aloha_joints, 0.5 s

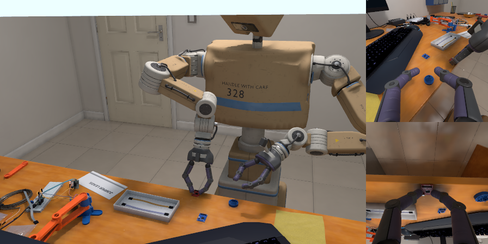R joints 99 10 -115 113 -71 -27 104, 404 -134 17, 40 -1 -92, 2 100 -1, 16, tips 0 -17 146, 0 16 146. L joints 41 37 -77 125 3 -46 140, 409 21 86, 64 -64 -42, -71 -71 0, 30, tips 0 23 146, 0 -23 147. Torso joints 399. Camera 1277 152 672, -86 -32 -40, -34 94 -4
[0.724, 0.646, -1.350, 2.181, 0.045, -0.809, 2.452, 0.24, 0.000, 0.023, 0.146, 0.000, -0.023, 0.147, 1.730, 0.169, -2.015, 1.973, -1.241, -0.470, 1.812, 0.13, 0.000, -0.017, 0.146, 0.000, 0.016, 0.146, 0.399]

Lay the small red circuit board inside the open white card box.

[0.729, 0.647, -1.348, 2.188, 0.037, -0.816, 2.460, 0.24, 0.000, 0.024, 0.147, 0.000, -0.023, 0.147, 1.873, 0.168, -2.014, 2.048, -1.233, -0.357, 1.874, 0.02, 0.000, -0.014, 0.145, 0.000, 0.013, 0.145, 0.397]
